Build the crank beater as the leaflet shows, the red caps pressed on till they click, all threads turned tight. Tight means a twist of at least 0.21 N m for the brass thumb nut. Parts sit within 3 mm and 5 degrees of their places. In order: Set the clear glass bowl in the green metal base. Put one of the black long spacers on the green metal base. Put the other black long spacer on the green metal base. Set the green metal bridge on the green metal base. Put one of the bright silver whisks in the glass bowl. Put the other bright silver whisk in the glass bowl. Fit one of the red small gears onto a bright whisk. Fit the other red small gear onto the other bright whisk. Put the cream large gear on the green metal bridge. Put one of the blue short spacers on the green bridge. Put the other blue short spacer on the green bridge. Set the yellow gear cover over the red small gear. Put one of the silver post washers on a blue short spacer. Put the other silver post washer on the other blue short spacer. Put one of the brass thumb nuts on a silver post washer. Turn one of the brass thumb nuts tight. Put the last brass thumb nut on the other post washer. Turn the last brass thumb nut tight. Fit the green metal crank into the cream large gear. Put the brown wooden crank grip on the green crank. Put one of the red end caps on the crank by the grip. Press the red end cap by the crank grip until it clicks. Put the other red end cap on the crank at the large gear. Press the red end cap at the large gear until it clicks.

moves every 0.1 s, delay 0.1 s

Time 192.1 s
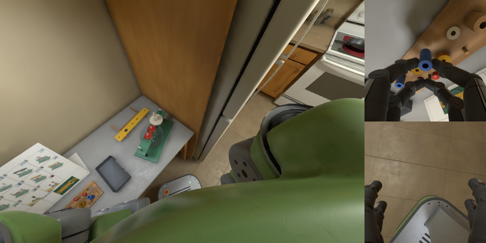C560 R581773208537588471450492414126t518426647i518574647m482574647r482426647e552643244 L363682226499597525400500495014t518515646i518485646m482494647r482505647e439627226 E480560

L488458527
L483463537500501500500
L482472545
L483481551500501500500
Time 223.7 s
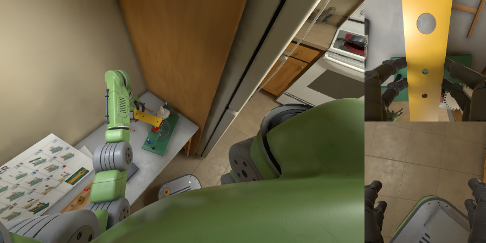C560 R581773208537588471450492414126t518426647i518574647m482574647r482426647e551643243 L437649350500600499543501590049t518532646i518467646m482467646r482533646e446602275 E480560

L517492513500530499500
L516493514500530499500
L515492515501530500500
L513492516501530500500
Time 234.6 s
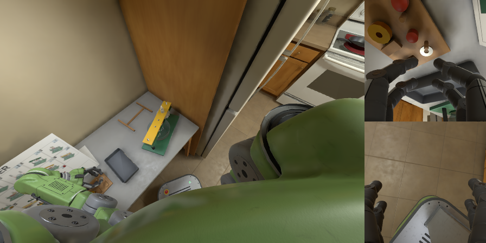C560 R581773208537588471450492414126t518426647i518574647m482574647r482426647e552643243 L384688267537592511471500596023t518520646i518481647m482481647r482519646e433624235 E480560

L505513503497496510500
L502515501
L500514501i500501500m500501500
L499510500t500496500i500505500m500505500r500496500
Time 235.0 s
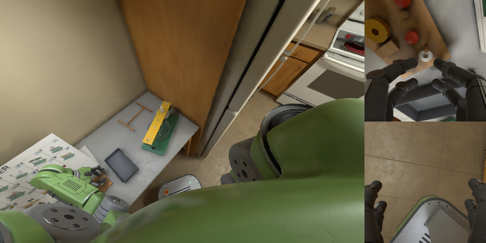C560 R580773208537588471450492414126t518426647i518574647m482574647r482426647e551643243 L384693268522597508465500594023t518520646i518481647m482481647r482519646e441628233 E480560

L500505500
Lt500496500i500505500m500505500r500495500
Lt500496500i500505500m500505500r500495500
Lt500496500i500505500m500505500r500495500
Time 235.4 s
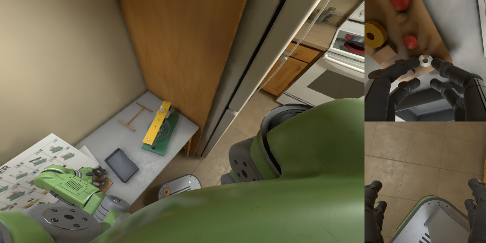C560 R581773208537588471450492414126t518426647i518574647m482574647r482426647e551643243 L385695268522597508465500594015t518516646i518484647m482485647r482515646e441629233 E480560

Lt500496500i500505500m500505500r500495500
Lt500496500i500505500m500505500r500495500
Lt500496500i500505500m500505500r500495500
Lt500501500i500506500m500505500r500495500
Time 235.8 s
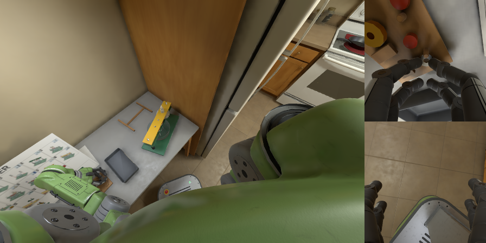C560 R580773208537588471450492414126t518426647i518574647m482574647r482426647e551643243 L384695268522597508465500594008t518512647i518488647m482491647r482510647e441629233 E480560

Li500507499r500496500
Lt500498499i500503499m500502499r500498499
Lt500492498i500508496m500508496r500492496
Lt500488496i500514493m500514493r500486493
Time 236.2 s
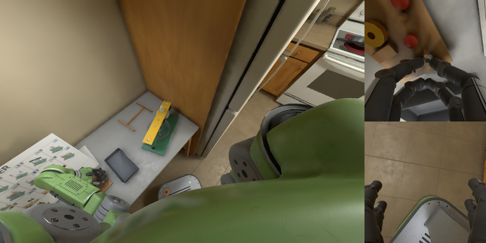C560 R580773208537588471450492414126t518426647i518574647m482574647r482426647e551643243 L384695268522597508465500594007t518513647i518490647m482493648r482507647e441629233 E480560

Lt500486494i500518491m500517491r500483491
L501498500
L501492499
L500486500t500488495i500516493m500514493r500487494
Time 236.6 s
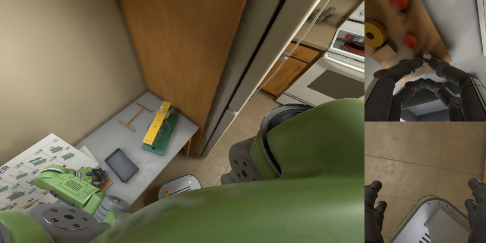C560 R581773208537588471450492414126t518426647i518574647m482574647r482426647e551643243 L385694268522597508465500594007t519512647i518489647m482495646r482505646e441628233 E480560

L500484500t500492497i500511495m500509496r500492496
L500487500t500494497i500509496m500507496r500493497
Lr500493497
Lm500508497
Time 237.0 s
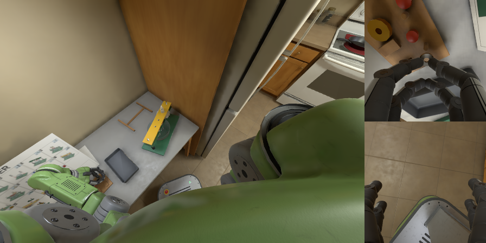C560 R581773208537588471450492414126t518426647i518574647m482574647r482426647e551643243 L385689268522597508465500594006t519511647i518489647m482494646r482506646e442627233 E480560

hold
hold
hold
L501499501
hold
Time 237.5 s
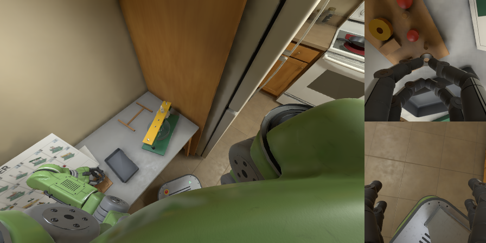C560 R581773208537588471450492414126t518426647i518574647m482574647r482426647e551643243 L385689268522597508465500594006t519511647i518489647m482494647r482506646e442627233 E480560

L501500501
hold
hold
L501498502
L502493514
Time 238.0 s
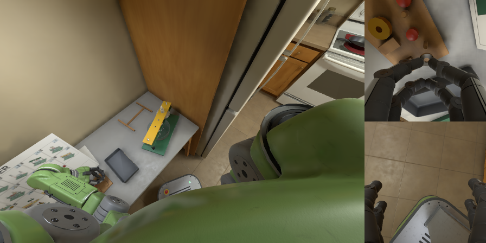C560 R581773208537588471450492414126t518426647i518574647m482574647r482426647e551643243 L385689268522597508465500594006t519511647i518489647m482494647r482506646e441627233 E480560

L504487528500499500500
L507482541
L510478548500499500500
L515477550500498500500t500493498i500510496m500509496r500492497
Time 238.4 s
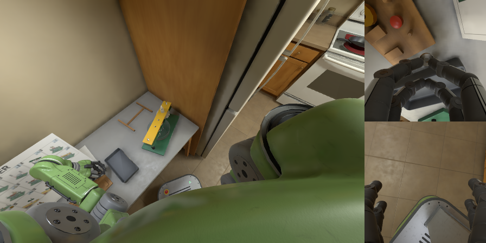C560 R581773208537588471450492414126t518426647i518574647m482574647r482426647e551643243 L386684278522597508465500594006t519511647i518489647m482494647r482506646e439626236 E480560

L520476548t500492497i500512495m500510495r500490496
L525476546501498500500t500491496i500513494m500512494r500488494
L529476543t500489495i500515493m500514493r500487493
L534476540501498500500t500488495i500517493m500515493r500485493
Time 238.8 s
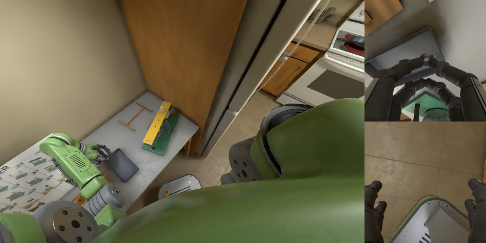C560 R581773208537588471450492414126t518426647i518574647m482574647r482426647e552643243 L394675298521597508463501593006t519511647i518489647m482495646r482506646e437624241 E480560

L538476536t500487494i500518491m500517491r500484492
L541476531
L545477527501499499500
L547477521500498499500
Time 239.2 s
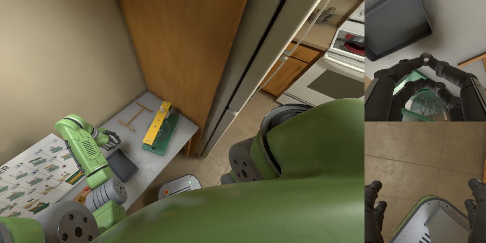C560 R581773208537588471450492414126t518426647i518574647m482574647r482426647e551643243 L409665313521597509461500592006t519511647i518489647m482495646r482506646e439622246 E480560

L550476516500498499500
L550477510e513491497
L551477506501498499500e514489494
L552477500e514487490
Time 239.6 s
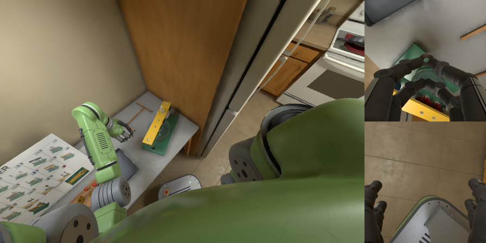C560 R581773208537588471450492414126t518426647i518574647m482574647r482426647e551643243 L429656320521597509459500591006t519511647i518489647m482495646r482506646e444619247 E480560

L552477496500498500500e513489489
L551479491
L547482489500499499500
L537493489500499499500
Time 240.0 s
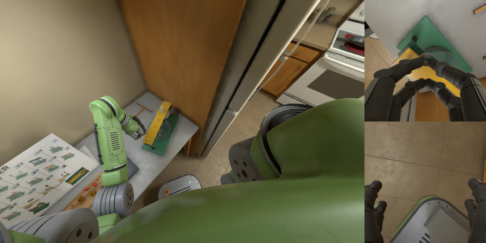C560 R580773208537588471450492414126t518426647i518574647m482574647r482426647e551643243 L450647319520597510456499590006t519511647i518489647m482495646r482506646e449615243 E480560

L526503491
L514506494
Lt500491496i500513494m500511495r500489495
Lt500494498i500509496m500507497r500493497
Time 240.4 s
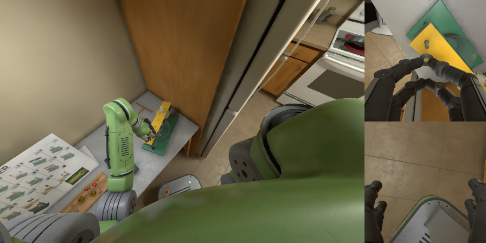C560 R580773208537588471450492414126t518426647i518574647m482574647r482426647e551643243 L462646315520597511455499590006t519511647i518489647m482495646r482506646e451617239 E480560

hold
hold
hold
L493505498
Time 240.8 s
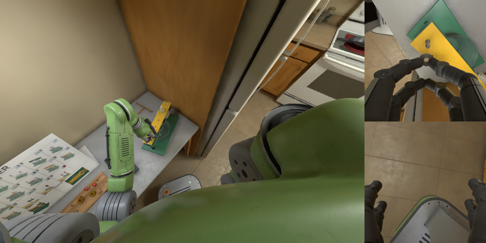C560 R581773208537588471450492414126t518426647i518574647m482574647r482426647e551643243 L462646315520597511456500590006t519511647i518489647m482494647r482506646e451617239 E480560

L487509496
L489508496
hold
L500503500
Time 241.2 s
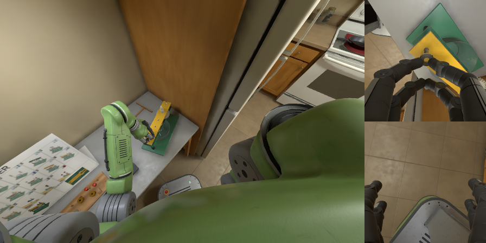C560 R580773208537588471450492414126t518426647i518574647m482574647r482426647e551643243 L459648314521597511455500590006t519511647i518489647m482494647r482506646e451618237 E480560

L500505500499500500500
L500507500
L500506500
L500504500
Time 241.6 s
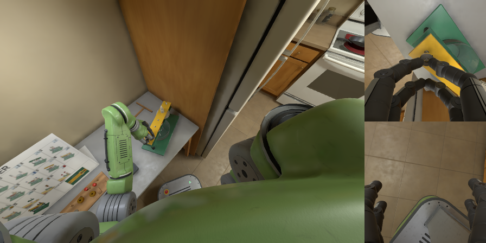C560 R580773208537588471450492414126t518426647i518574647m482574647r482426647e551643243 L458650314521597510455501590006t519511647i518489647m482494647r482506646e451619238 E480560

hold
L500500500
hold
L500501500
L500505500
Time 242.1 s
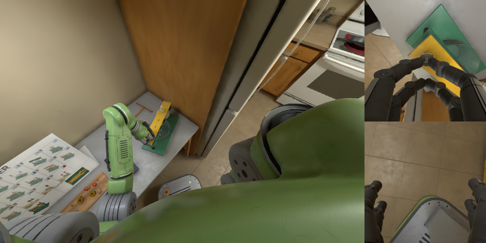C560 R581773208537588471450492414126t518426647i518574647m482574647r482426647e551643243 L459651314521597510456500590006t519511647i518489647m482494647r482506646e451620237 E480560

L500509500e500502496
L500510500
L500507500r500493497
L500504500t500498498i500504497m500502498r500498498
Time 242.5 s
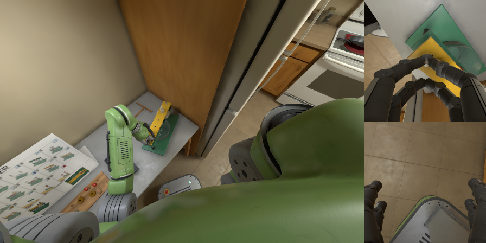C560 R581773208537588471450492414126t518426647i518574647m482574647r482426647e551643243 L458654314521597510455501590006t519511647i518489647m482494647r482506646e451620237 E480560

Lt500505499i500496499m500492500r500508500
Lt500510500i500490500m500485500r500514500
L500500500i500489501m500486501r500514501
hold
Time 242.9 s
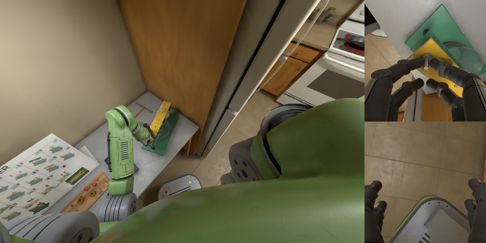C560 R580773208537588471450492414126t518426647i518574647m482574647r482426647e551643243 L458655314521597510456501590014t519516646i518486646m482488646r482513646e451621237 E480560

Lm500496500
hold
hold
hold
L494489502t500497499i500504499m500503499r500496499
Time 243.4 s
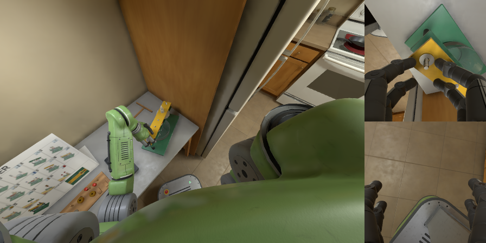C560 R580773208537588471450492414126t518426647i518574647m482574647r482426647e551643243 L458655314521597510456501590027t519521647i518478647m482479647r482522647e451621236 E480560

L486480504t500493498i500510497m500509497r500491497
L471481508501501500500t500497499i500503499m500503499r500497499
L458491510500502500500t500501501i500498501m500499501r500502501
L448501509500503500500t500503501m500496502
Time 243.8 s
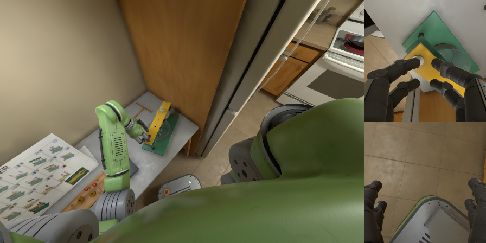C560 R580773208537588471450492414126t518426647i518574647m482574647r482426647e551643243 L450649317521597510456500590017t519517646i518484645m482484645r482516645e450617239 E480560

L444508507500503500500r500502501
L443513503
L444514498500502500500
L444515493500503501500
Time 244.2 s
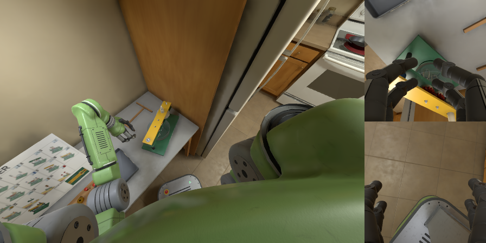C560 R581773208537588471450492414126t518426647i518574647m482574647r482426647e551643243 L428653319522597509459501591023t519519647i518481647m482481647r482519646e445614245 E480560

L445516489501503501500
L446516484501502501500
L447516480500502501500
L449515476500502501500
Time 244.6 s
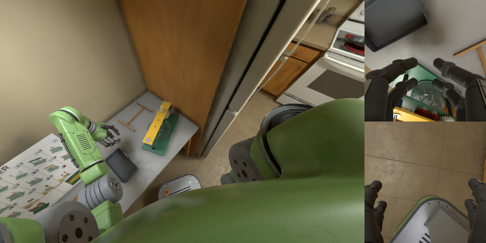C560 R581773208537588471450492414126t518426647i518574647m482574647r482426647e551643243 L406659314523597509463500593023t519519647i518481647m482481647r482519646e438614248 E480560

L452515472500503501500
L455516468500503501500
L457516465
L460515461500502501500
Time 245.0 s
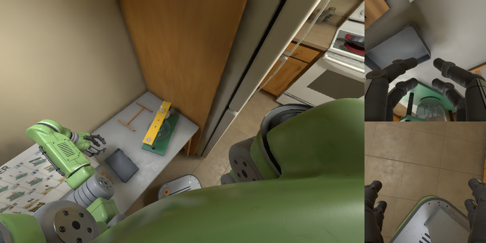C560 R581773208537588471450492414126t518426647i518574647m482574647r482426647e552643243 L386665302523597508467500594023t519519647i518481647m482481647r482519646e431613248 E480560

L464515458500503501500
L468515455
L472515452499502501500
L476514450499503501500
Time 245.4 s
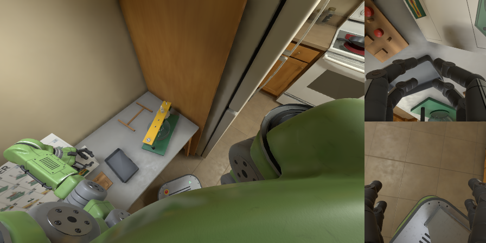C560 R581773208537588471450492414126t518426647i518574647m482574647r482426647e552643243 L372672285523597508469500595023t519519647i518481647m482481647r482519646e425614244 E480560

L479515448500503500500
L484515447500503500500
L488515446
L493515445499502501500
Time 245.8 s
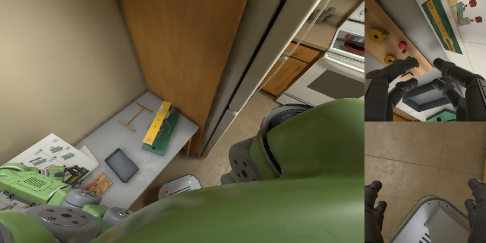C560 R581773208537588471450492414126t518426647i518574647m482574647r482426647e552643243 L363678264524597507473499596023t519519647i518481647m482481647r482519646e422614238 E480560

L497515445499503500500
L502515445499503500500
L505514446499503500500e506499486
L507513452
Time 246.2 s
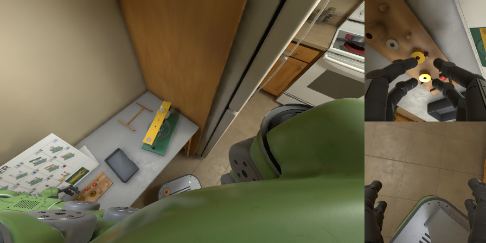C560 R581773208537588471450492414126t518426647i518574647m482574647r482426647e552643243 L362684241524597506476500597023t519519647i518481647m482481647r482519646e423615232 E480560

L508510462499502500500
L506506478
hold
hold
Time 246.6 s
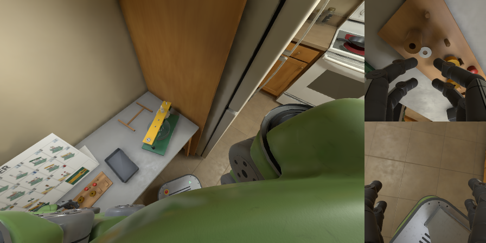C560 R581773208537588471450492414126t518426647i518574647m482574647r482426647e551643244 L365688227524597505479500598023t519519647i518481647m482480647r482519646e425616228 E480560

hold
hold
hold
L500498501
hold
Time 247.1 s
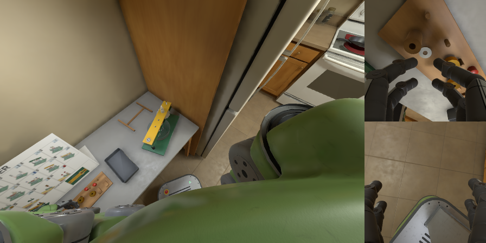C560 R581773208537588471450492414126t518426647i518574647m482574647r482426647e552643243 L365688227524597505479501598023t519519647i518481647m482480647r482519646e425616228 E480560

hold
hold
L502509500500500501500
L502518499501500501500
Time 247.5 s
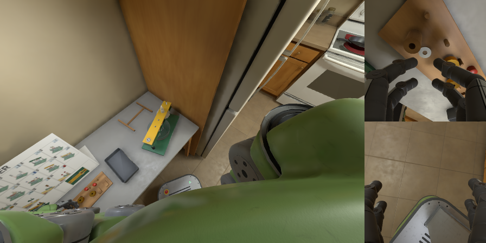C560 R581773208537588471450492414126t518426647i518574647m482574647r482426647e552643243 L364688228524597505479501598023t519519647i518481647m482480647r482519646e425615228 E480560

L502520500
L501514500
L501508500
hold
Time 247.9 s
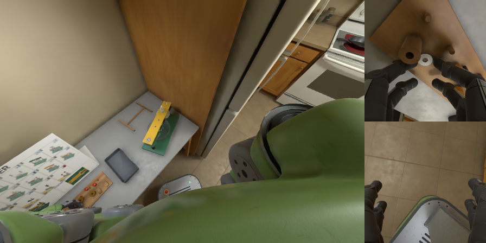C560 R581773208537588471450492414126t518426647i518574647m482574647r482426647e552643243 L365695228524597506479499598023t519519647i518481647m482480647r482519646e425618227 E480560

Lt500495500i500504500m500505500r500495500
hold
Lt500495500i500504500m500505500r500495500
L501502501t500495500i500504500m500505500r500495500
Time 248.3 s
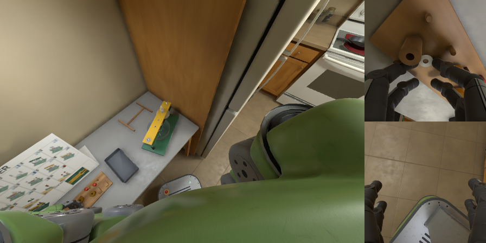C560 R580773208537588471450492414126t518426647i518574647m482574647r482426647e551643243 L364695227523597506479499598017t518516647i518483646m482484647r482516647e425619227 E480560

Lt500495500i500504500m500505500r500495500
Lt500495500i500504500m500505500r500495500
Lt500494500i500504500m500506500r500495500
Lt500494500i500505500m500506500r500495500
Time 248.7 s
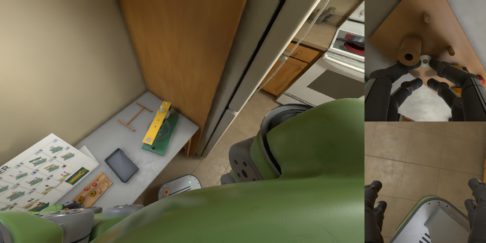C560 R581773208537588471450492414126t518426647i518574647m482574647r482426647e551643243 L364695227523597506479499598010t518512647i518486646m482489647r482510647e425619227 E480560

Lt500497500i500505500m500505500r500495500
Lt500500499i500506500
Lt500494497i500506497m500506497r500494497
Lt500489495i500512494m500513493r500488493
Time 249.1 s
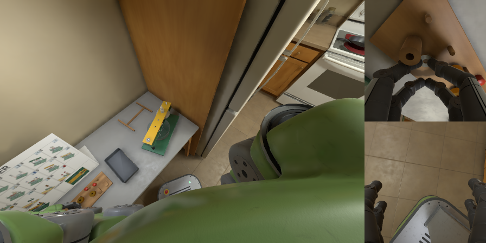C560 R580773208537588471450492414126t518426647i518574647m482574647r482426647e551643243 L364695227523597506479499598006t518511647i518488647m482493648r482507647e425619227 E480560

Lt500485494i500517492m500518491r500483491
Lr500484492
L502499500m500516491
L502493500
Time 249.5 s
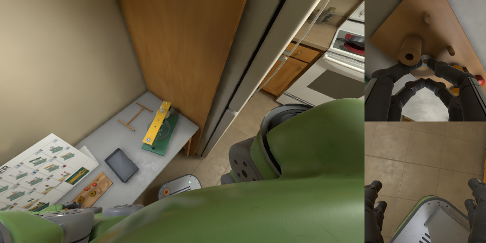C560 R581773208537588471450492414126t518426647i518574647m482574647r482426647e551643243 L364695227523597506479499598006t518509647i518487647m482495646r482506646e425619227 E480560

L501487500t501488494i500516493m500513493r500487493
L500483500t501492496i500511495m500508496r500492496
L501486501t500493497i500509496m500507497r500493497
hold
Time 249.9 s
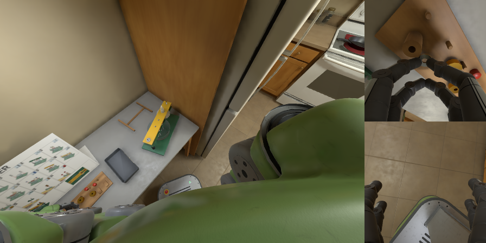C560 R581773208537588471450492414126t518426647i518574647m482574647r482426647e552643243 L365690227523597506479499598006t519508647i518486647m482494646r482506646e426617228 E480560

Lr500493497
L500500500
hold
L501495506
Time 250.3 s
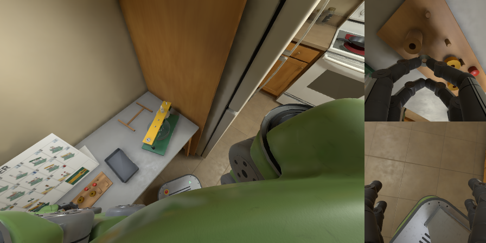C560 R581773208537588471450492414126t518426647i518574647m482574647r482426647e551643243 L365689227523597506479499598006t518508647i518486647m482494646r482506646e426616227 E480560

L504486516
L507479530
L510478542
L512480550t500493497i500511495m500509496r500491496
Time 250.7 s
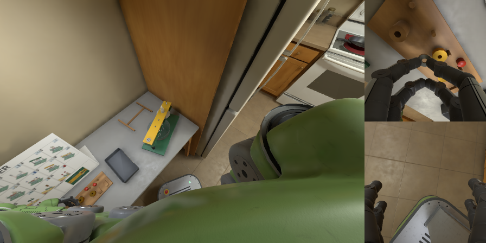C560 R581773208537588471450492414126t518426647i518574647m482574647r482426647e552643244 L367683236523597505479500598006t518508647i518486647m482494646r482506646e428615229 E480560

L514483553t500491496i500513495m500511495r500490495
L516485554t500490496i500515494m500512494r500488495
L517486553t500489495i500516493m500514493r500486494
L519487553t500488494i500518492m500515492r500485493
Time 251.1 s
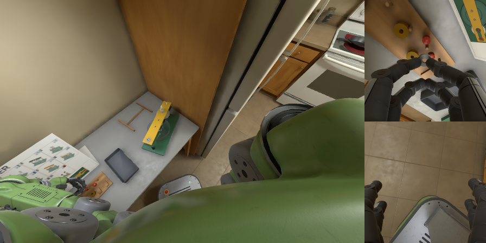C560 R581773208537588471450492414126t518426647i518574647m482574647r482426647e551643243 L372676257523597505479500598006t518508647i518486647m482495646r482506646e432614233 E480560

L520487552i500519492m500516492r500484492
L522486552
L523486551500500500500
L524486550i500519491
